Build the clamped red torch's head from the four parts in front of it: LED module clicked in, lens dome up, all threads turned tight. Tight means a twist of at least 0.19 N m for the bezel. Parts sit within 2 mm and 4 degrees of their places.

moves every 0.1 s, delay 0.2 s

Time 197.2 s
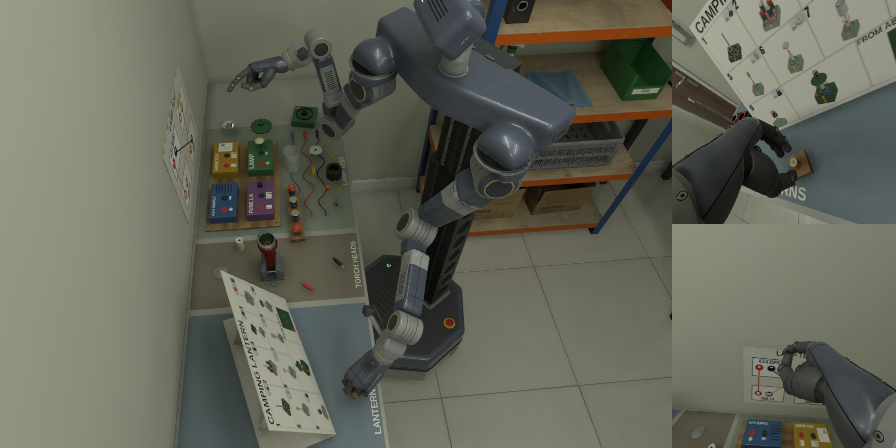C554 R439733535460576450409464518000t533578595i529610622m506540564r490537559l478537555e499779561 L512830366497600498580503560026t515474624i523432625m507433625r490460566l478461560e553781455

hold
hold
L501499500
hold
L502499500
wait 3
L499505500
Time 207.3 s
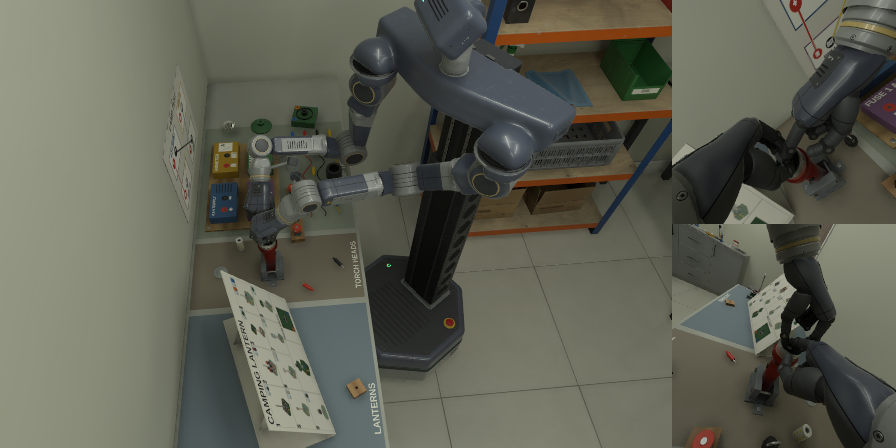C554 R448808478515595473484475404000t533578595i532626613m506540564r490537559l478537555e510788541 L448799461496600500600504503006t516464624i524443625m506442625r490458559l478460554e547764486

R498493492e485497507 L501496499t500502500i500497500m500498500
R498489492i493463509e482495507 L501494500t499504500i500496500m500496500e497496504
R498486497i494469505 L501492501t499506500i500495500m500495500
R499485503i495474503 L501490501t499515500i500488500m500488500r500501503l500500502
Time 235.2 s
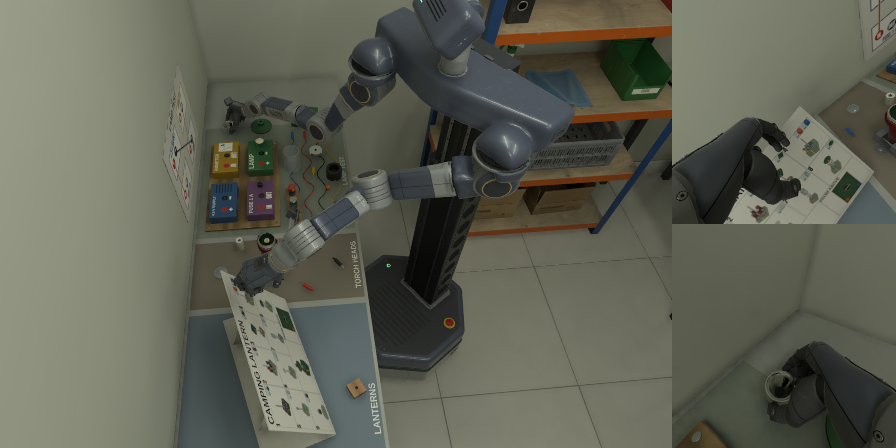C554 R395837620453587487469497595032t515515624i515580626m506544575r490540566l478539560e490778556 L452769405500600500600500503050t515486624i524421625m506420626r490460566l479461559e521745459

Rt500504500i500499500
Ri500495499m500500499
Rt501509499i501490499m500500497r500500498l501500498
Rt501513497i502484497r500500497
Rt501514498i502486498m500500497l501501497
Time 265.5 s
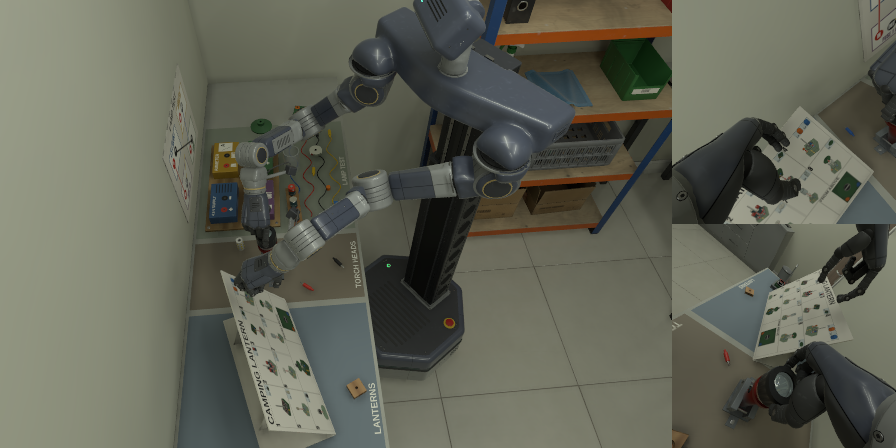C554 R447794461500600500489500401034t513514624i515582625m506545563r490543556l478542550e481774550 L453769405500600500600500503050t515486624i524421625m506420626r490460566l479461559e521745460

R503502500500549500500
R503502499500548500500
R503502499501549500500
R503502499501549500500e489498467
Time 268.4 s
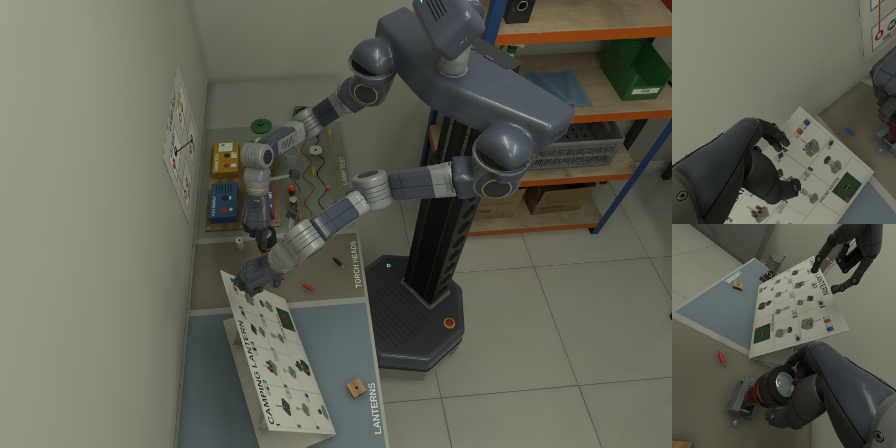C554 R447795461500600501515501401042t515508624i515586625m506543574r490540566l478540558e472767549 L452769405500600500600500503050t515486624i524421625m506420626r490460566l479461559e521745460

R501498499500447499500
R501499499500448500500e472469460
R502499499500450500500l500499501
R502498499500458500500
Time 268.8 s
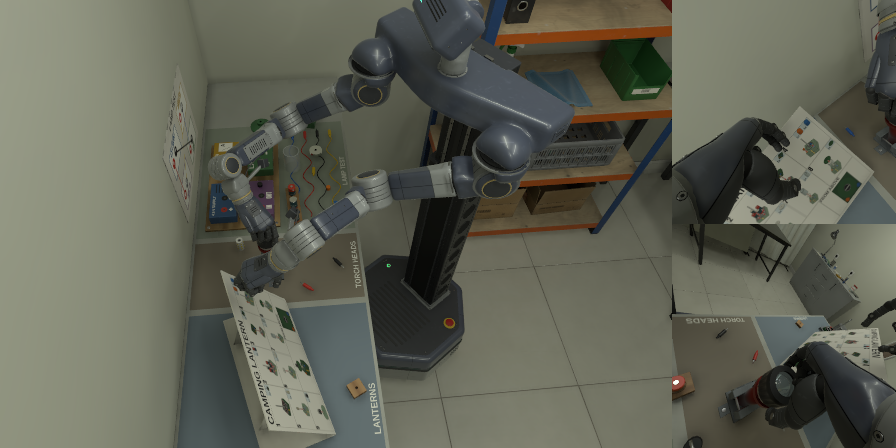C554 R447795460500600500587500451042t515508624i515586625m506543574r490540566l479540559e459755535 L452769405500600500600500503050t515486624i524421625m506420626r490460566l479461559e521745460

R502499500500469500500
R501499500500483500500
hold
hold
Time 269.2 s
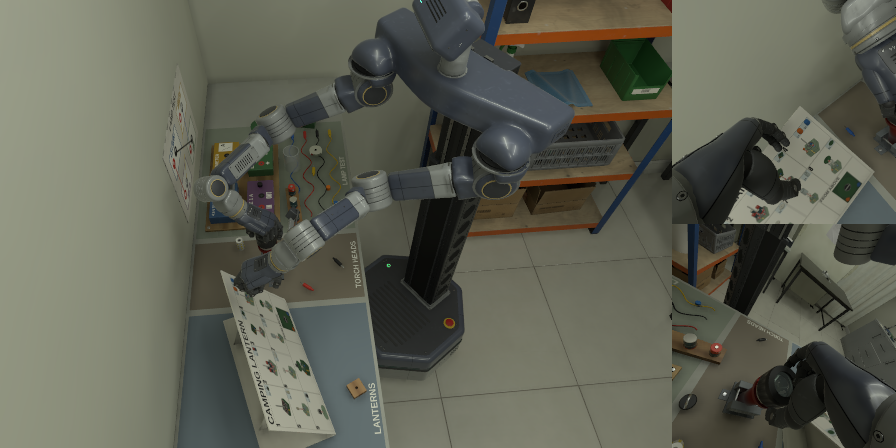C554 R447795460500600500600500496042t515508624i515586625m506543574r490540566l478539560e455748524 L452769405500600500600500503050t515486624i524421625m506420626r490460566l479461559e521745460

hold
Rt500503500i500496500
Rt500504500i500495500
Rt500504500
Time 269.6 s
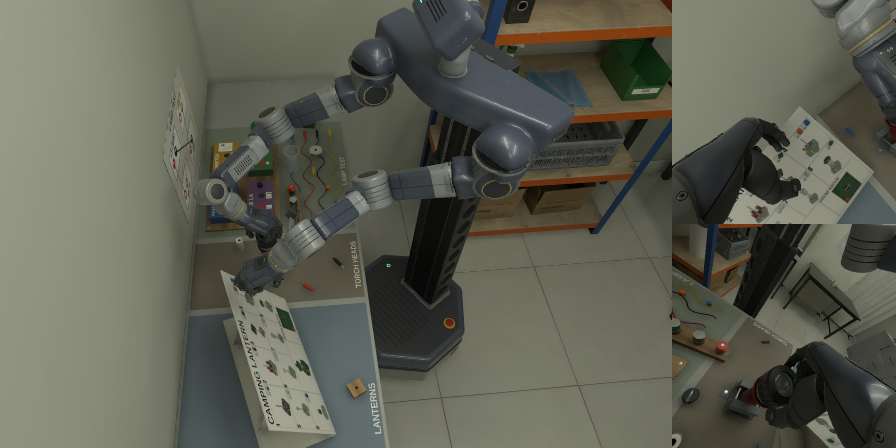C554 R447795460500600500600500497040t515509624i515584625m506543574r490540566l478539560e455748523 L452769405500600500600500503050t515486624i524421625m506420626r490460566l479461559e521745460

Rt500504500i500501500
Rt500503500
Rt500503500
Ri501495500l500500499
Rt501508499i501488499m500500498r500500498l501501498
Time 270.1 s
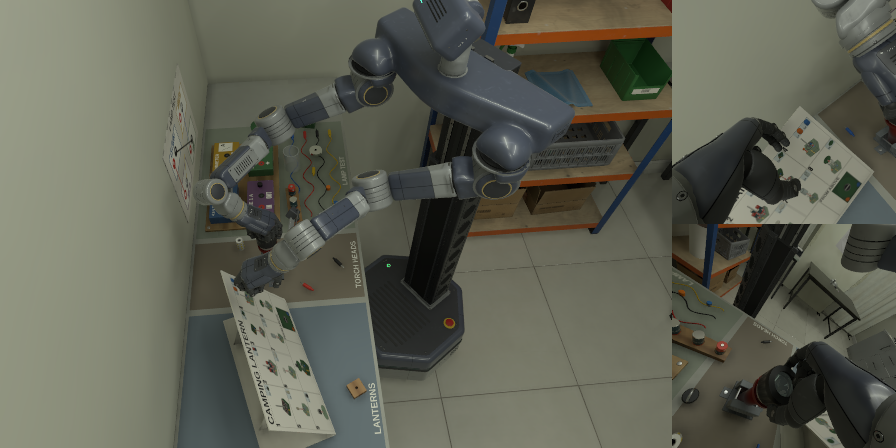C554 R447795460500600500600500497036t515513625i515584625m506543574r490540566l478539560e455748523 L452769405500600500600500503050t515486624i524421625m506420626r490460566l479461559e521745460

Rt501515498i501482498m500500497r500500497l501500497
Rt501516498i501483498m500500497r500500497l501501497
R502499501500502500500t501518498i502481498m500500497r500500497
R502499501500512500500m500500497r500500497l501500498e501503510
R502499500500524501500t502518497m500500497r500500497l500500498
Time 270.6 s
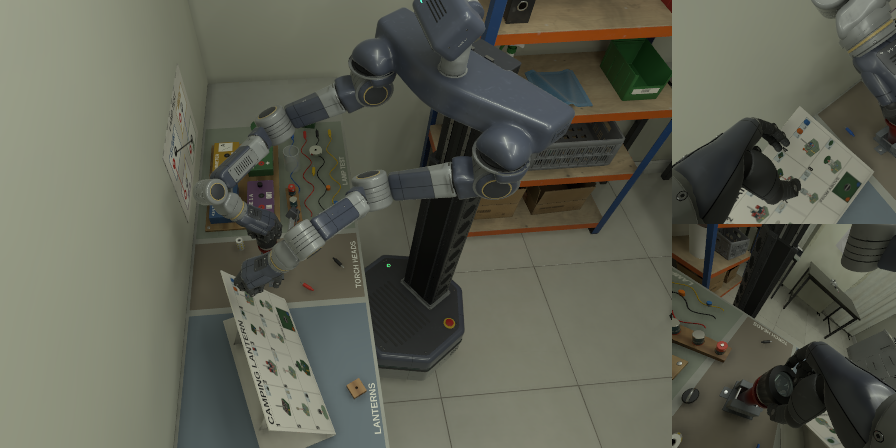C554 R447795460500600500600500497033t515514624i515581625m506543571r490540563l479540557e455748524 L452769405500600500600500503050t515486624i524421625m506420626r490460566l479461559e521745460

R501500501500538501500m500500497r500500497l500500498
R501500501500549500500e517525539
R502500501500553500500m500500497r500501497l500501498
R502500501500553500500
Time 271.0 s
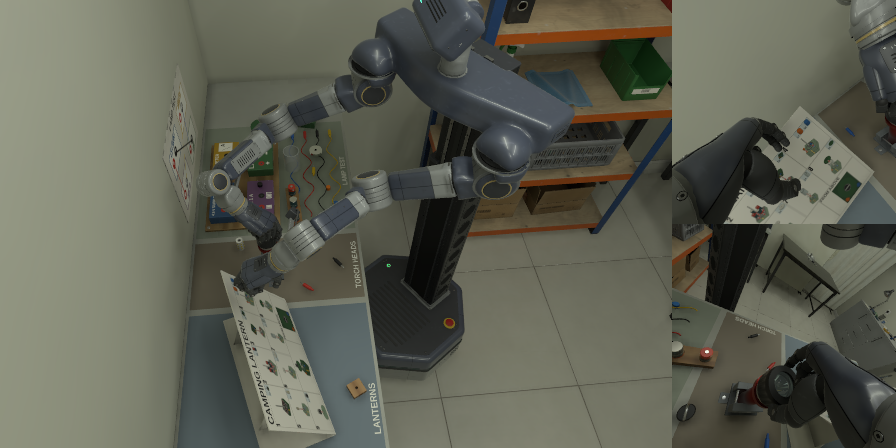C554 R447795460500600501589500454033t514514624i516581625m507543567r490540560l479540554e459756537 L452769405500600500600500503050t515486624i524421625m506420626r490460566l479461559e521745460

R502500501500554500500t504518497m500500497l500501498e531527530
R502500500500554501500
R503500500500553501500m500501498r500501499l500501499
R503500500500553500500
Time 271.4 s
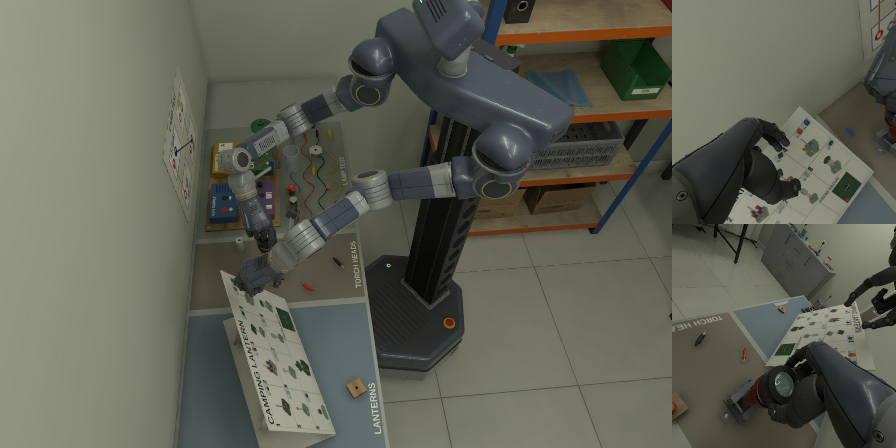C554 R447795460500600500517500401033t515514624i516581626m507543564r490541557l478541552e473768550 L452769405500600500600500503050t515486624i524421625m506420626r490460566l479461559e521745460

R503500500501553500500
R503500499501554501500m500501500r499501499
R503500499501554501500
R503500499501553500500e500507469
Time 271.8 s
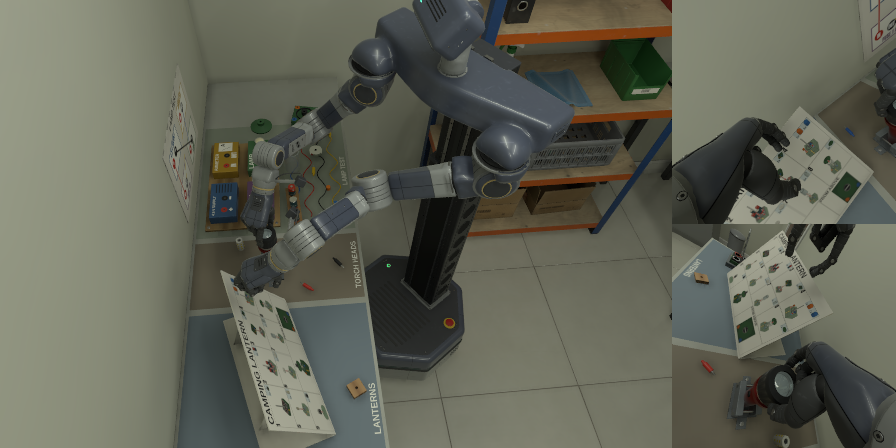C554 R447795461501600500439500420034t515514624i515581626m507545563r490542557l478542551e486778548 L452769405500600500600500503050t515486624i524421625m506420626r490460566l479461559e521745460

R503500499501553500500
R502500499501552501500
R502499499502544501500e485492463
R502499498502532500500
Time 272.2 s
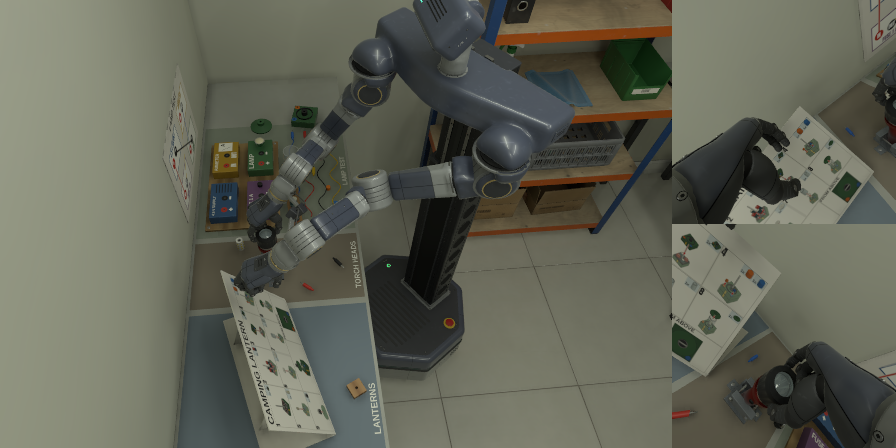C554 R447795461501600499401500488034t515514624i515581626m507545563r490542556l478542551e485780533 L452769405500600500600500503050t515486624i524421625m506420626r490460566l479461559e521745460

R502499499501517500500
hold
hold
R501499499501498500500t503514499i501487499
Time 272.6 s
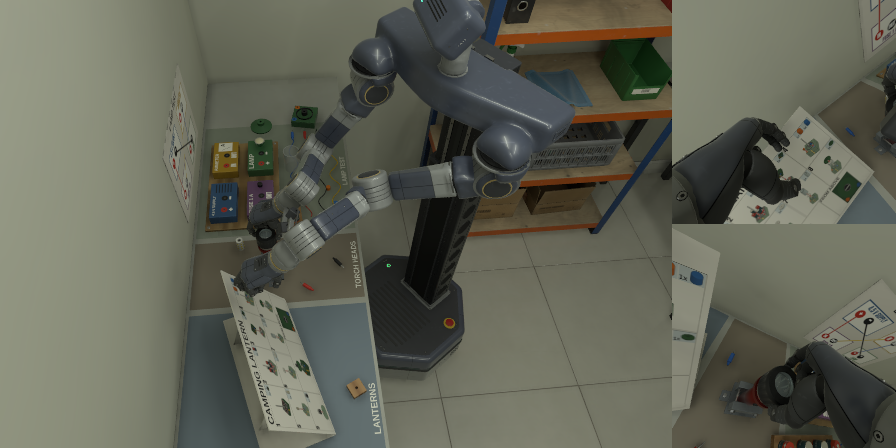C554 R448795460500600499402500519034t514514624i515581626m507545563r490542556l478542551e482778526 L452769405500600500600500503050t515486624i524421625m506420626r490460566l479461559e521745460

R501499499501497500500t501505500i500495500
R501499499500497500500t500499500i500501500
R501500499500495500500t499498500i500502500
R501500500500486500500t500497500i501503500
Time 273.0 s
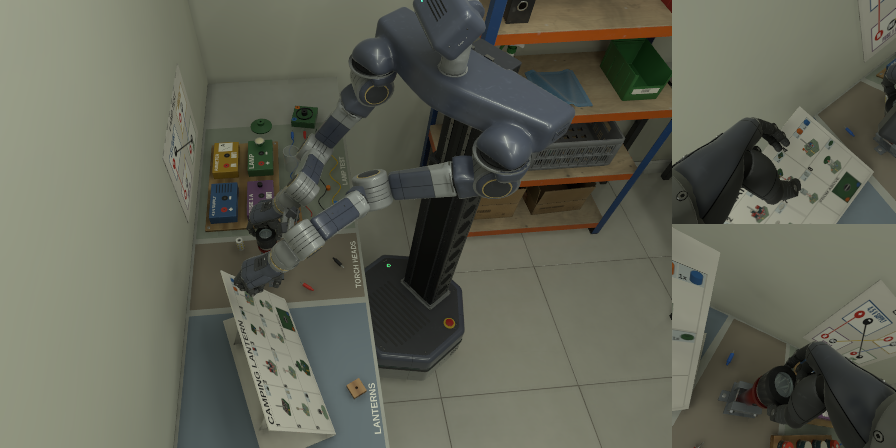C554 R447795460500600500401500516035t515513624i515582626m507545563r490542556l478542551e482778526 L452769405500600500600500503050t515486624i524421625m506420626r490460566l479461559e521745460

R501499500500475500500t500497500i501504500e504503521
R501499501500462500500i500503500
R502500501500452500500i500501500e510503535
R502499501500448500500t500498500m500499504r500500503l501498502
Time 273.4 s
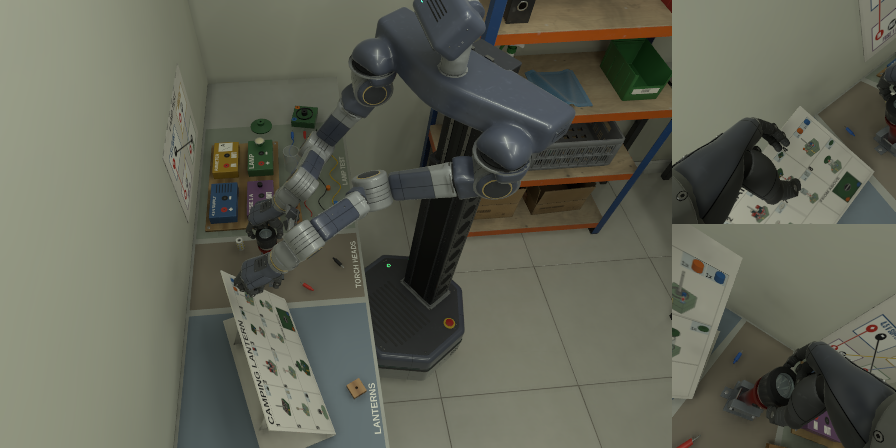C554 R447795460500600500402500478041t515509624i516586626m507545563r490542556l478542551e485780535 L452769405500600500600500503050t515486624i524421625m506420626r490460566l479461559e521745460

R501499500500447500500t500499500m500499506r500499504l500499503
R501499499499447500500m500500506r501497504l501498506e487484527
R501499500499448500500m500500506r500499505
R501499501500448499500m500499505l500500503
